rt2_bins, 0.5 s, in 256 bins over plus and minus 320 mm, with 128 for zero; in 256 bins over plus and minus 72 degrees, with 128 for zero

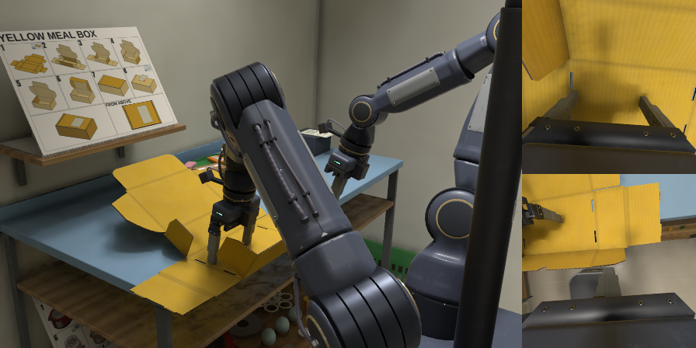R 363 -278 921, 29 10 -95, 1 -99 -10, 0. L 504 -79 836, 18 0 -98, 1 -100 0, 110. Base. Camera -161 714 1346, 56 -77 -31, -81 -59 1

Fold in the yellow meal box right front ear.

0 131 126 102 132 127 128 254 128 128 127 128 128 128 1 128 128 128
